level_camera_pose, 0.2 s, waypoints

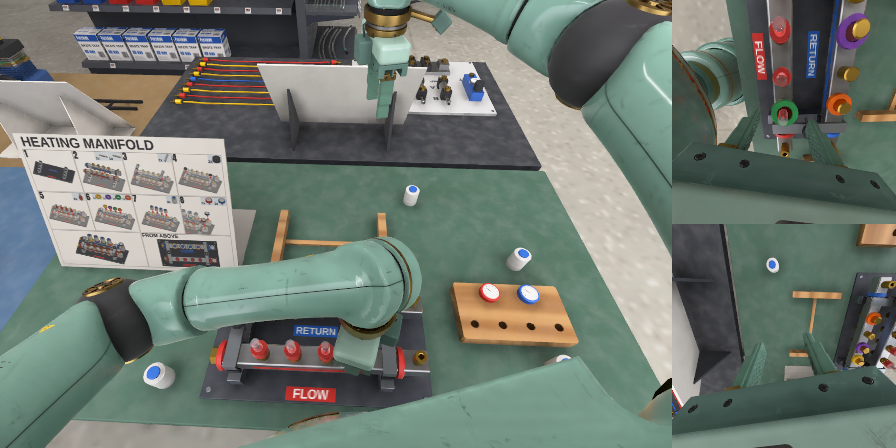R 77 311 526, 0 100 1, 21 1 -98, 53. L 35 475 137, 0 100 0, 30 0 95, 63. Base. Camera 631, 0 79 61, 100 0 0
R519578382500600501521501402053 L509619284500600500530500595063 B500500500

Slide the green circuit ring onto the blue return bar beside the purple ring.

R519578382500600501520501402053 L509624284500600500530500595063
